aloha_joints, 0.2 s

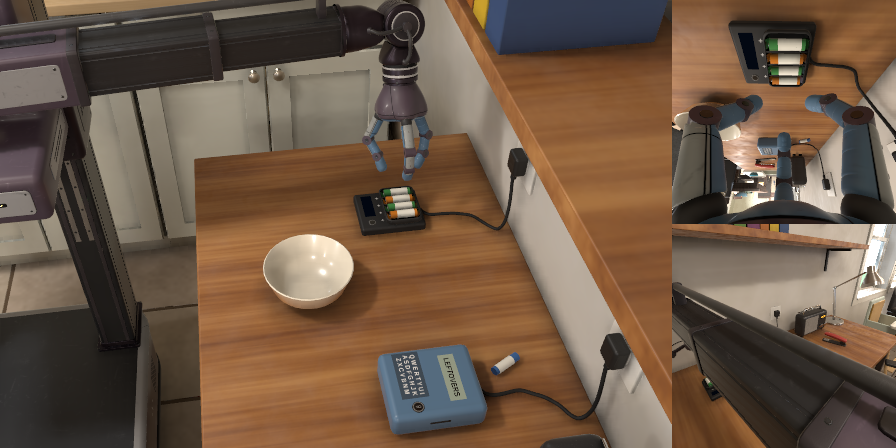R joints -95 183 175 -20 -92 34, 59 796 127, 34 0 -94, 46 87 17, 56, tips 0 -36 146, 31 18 147, -31 18 147. Torso joints 638. Camera 1065 525 976, -71 11 -69, 15 99 0
[-1.665, 0.183, 0.175, -0.349, -1.599, 0.602, 0.39, 0.000, -0.036, 0.146, 0.031, 0.018, 0.147, -0.031, 0.018, 0.147, 0.638]

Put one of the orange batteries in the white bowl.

[-1.659, 0.186, 0.179, -0.314, -1.600, 0.606, 0.40, 0.000, -0.036, 0.147, 0.031, 0.019, 0.147, -0.031, 0.019, 0.147, 0.638]
